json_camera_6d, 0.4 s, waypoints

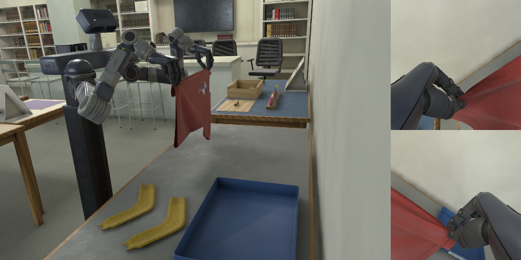R -74 -186 1190, 34 92 21, 88 -23 -41, 0, tips 14 37 125, 22 50 126, 4 51 126, -12 47 122, -27 49 110. L 63 -319 1567, 33 92 21, -88 23 41, 1, tips 16 -36 125, 22 -52 126, 6 -51 126, -13 -48 122, -28 -49 109. Base. Camera 599, -5 -94 -32
{"right": {"position": [-0.074, -0.186, 1.190], "rotation": [0.325, -0.323, 0.889, 0.884, -0.232, -0.407], "gripper": 0.000, "thumb": [0.014, 0.037, 0.125], "index": [0.022, 0.050, 0.126], "middle": [0.004, 0.051, 0.126], "ring": [-0.012, 0.047, 0.122], "little": [-0.027, 0.049, 0.110]}, "left": {"position": [0.063, -0.319, 1.567], "rotation": [-0.324, 0.326, -0.888, -0.885, 0.228, 0.406], "gripper": 0.001, "thumb": [0.016, -0.036, 0.125], "index": [0.022, -0.052, 0.126], "middle": [0.006, -0.051, 0.126], "ring": [-0.013, -0.048, 0.122], "little": [-0.028, -0.049, 0.109]}, "base": [0.000, 0.000, 0.000]}

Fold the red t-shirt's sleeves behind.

{"right": {"position": [-0.037, -0.175, 1.180], "rotation": [0.326, -0.322, 0.889, 0.883, -0.232, -0.408], "gripper": 0.000, "thumb": [0.019, 0.073, 0.106], "index": [0.019, 0.030, 0.116], "middle": [0.005, 0.040, 0.120], "ring": [-0.012, 0.047, 0.122], "little": [-0.027, 0.049, 0.110]}, "left": {"position": [0.100, -0.316, 1.558], "rotation": [-0.324, 0.319, -0.891, -0.883, 0.237, 0.406], "gripper": 0.000, "thumb": [0.020, -0.073, 0.107], "index": [0.019, -0.030, 0.117], "middle": [0.005, -0.040, 0.120], "ring": [-0.012, -0.047, 0.122], "little": [-0.028, -0.049, 0.109]}, "base": [0.000, 0.000, 0.000]}
